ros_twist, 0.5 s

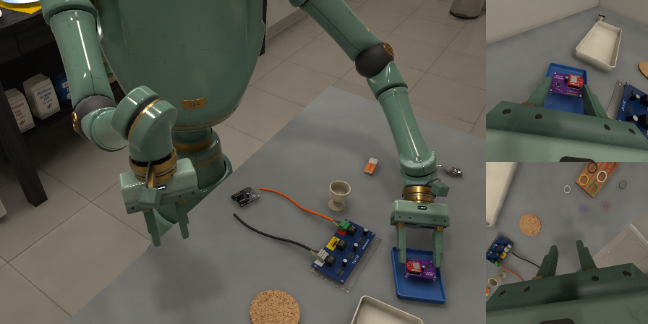R 572 -103 229, 18 5 -98, 9 -100 -3, 36. L 598 394 37, 81 -31 -49, -37 -93 -2, 59. Base. Camera 1061 -100 798, -73 18 -66, 23 97 1

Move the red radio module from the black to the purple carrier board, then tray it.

right_twist: {linear: {x: 0.000, y: 0.000, z: 0.000}, angular: {x: 0.00, y: 0.00, z: 0.00}}
right_gripper: {position: 0.036}
left_twist: {linear: {x: 0.000, y: 0.000, z: -0.023}, angular: {x: 0.00, y: 0.00, z: 0.00}}
left_gripper: {position: 0.049}
cmd_vel: {linear: {x: 0.000, y: 0.000}, angular: {z: 0.000}}
